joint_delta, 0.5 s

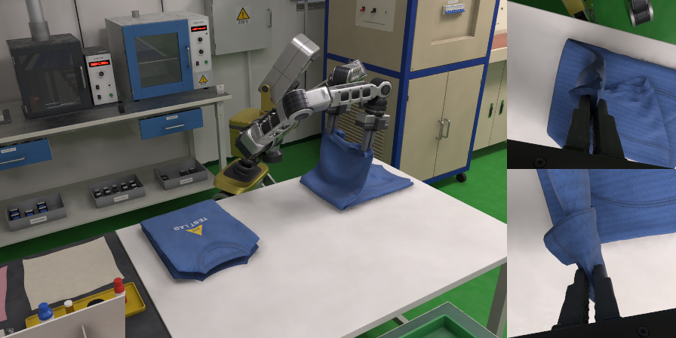R joints 134 17 -120 71 -49 104 78, 457 -136 207, -11 -17 -98, 54 81 -20, 8. L joints 124 17 -84 100 -48 89 55, 293 -29 208, -11 -18 -98, 54 82 -21, 5. Torso joints 236. Base. Camera 800 -1635 854, -42 80 -43, 89 45 -3

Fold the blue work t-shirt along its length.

R508521494522498499511499 L499484504489500502490499 B501500507
